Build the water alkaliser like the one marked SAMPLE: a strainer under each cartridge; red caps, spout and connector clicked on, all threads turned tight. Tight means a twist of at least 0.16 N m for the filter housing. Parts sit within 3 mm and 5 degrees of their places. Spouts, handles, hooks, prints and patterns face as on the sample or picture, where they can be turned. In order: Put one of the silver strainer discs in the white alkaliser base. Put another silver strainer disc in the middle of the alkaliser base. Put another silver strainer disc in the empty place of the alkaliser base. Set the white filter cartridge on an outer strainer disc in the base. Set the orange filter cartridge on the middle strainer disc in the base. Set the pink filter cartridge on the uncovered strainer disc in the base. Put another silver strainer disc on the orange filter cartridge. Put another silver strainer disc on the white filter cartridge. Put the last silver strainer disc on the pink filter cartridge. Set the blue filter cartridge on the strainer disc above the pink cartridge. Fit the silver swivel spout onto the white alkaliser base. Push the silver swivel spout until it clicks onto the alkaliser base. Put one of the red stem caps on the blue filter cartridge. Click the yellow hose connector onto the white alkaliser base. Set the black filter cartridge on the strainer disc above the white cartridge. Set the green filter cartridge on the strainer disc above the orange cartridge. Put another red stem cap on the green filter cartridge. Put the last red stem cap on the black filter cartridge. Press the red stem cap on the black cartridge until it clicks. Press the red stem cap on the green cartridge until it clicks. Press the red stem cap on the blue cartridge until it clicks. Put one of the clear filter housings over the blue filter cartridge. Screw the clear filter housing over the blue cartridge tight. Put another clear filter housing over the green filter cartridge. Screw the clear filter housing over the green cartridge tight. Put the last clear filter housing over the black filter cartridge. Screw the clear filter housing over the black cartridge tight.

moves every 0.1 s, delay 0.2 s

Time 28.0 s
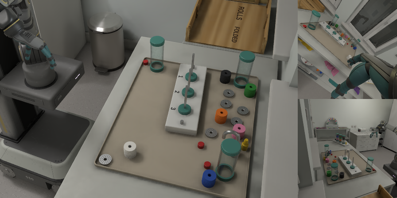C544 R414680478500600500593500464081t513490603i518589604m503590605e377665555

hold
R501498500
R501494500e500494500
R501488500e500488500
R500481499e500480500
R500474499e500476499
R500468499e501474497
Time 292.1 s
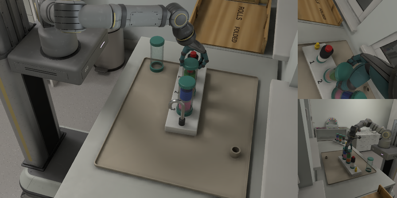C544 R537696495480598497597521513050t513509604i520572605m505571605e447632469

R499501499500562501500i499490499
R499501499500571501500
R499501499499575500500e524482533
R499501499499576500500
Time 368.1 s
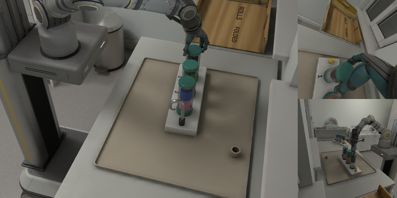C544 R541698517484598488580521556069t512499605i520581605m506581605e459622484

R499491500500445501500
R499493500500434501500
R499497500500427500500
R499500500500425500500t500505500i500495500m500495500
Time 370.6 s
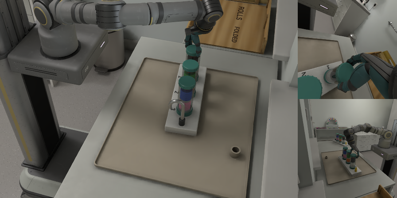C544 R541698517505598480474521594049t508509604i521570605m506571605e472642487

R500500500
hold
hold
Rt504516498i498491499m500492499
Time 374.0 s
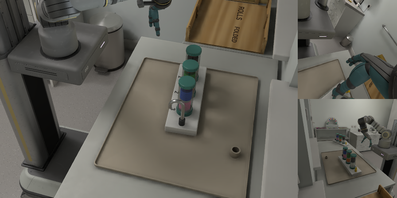C544 R506675520504598479481521596078t513494604i521584606m505584605e442624471

hold
hold
hold
hold
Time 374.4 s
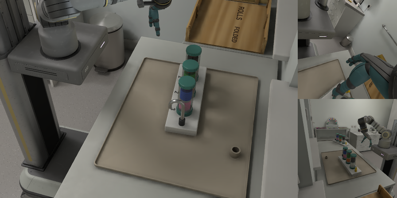C544 R506675520504598479481521596078t513494604i521584606m505584605e442624471

done
